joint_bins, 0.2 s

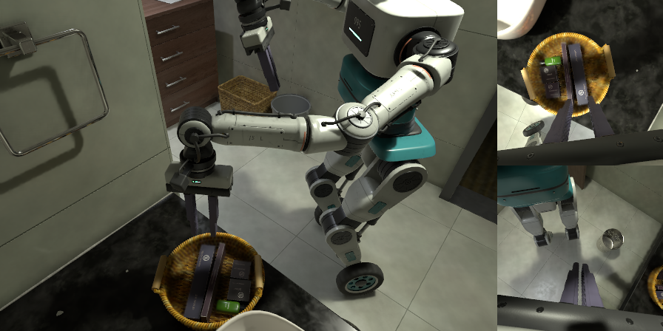R joints 106 -4 -88 62 -57 98 -88, 396 101 292, -31 12 -94, 36 93 1, 7. L joints 78 39 -62 45 62 -96 -101, 606 455 135, 3 12 -99, 97 -23 0, 32. Torso joints 334. Camera 556 939 746, -8 -75 -66, -99 11 0

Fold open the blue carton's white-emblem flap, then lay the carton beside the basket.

128 128 128 127 128 128 128 0 128 128 128 128 128 128 128 64 128
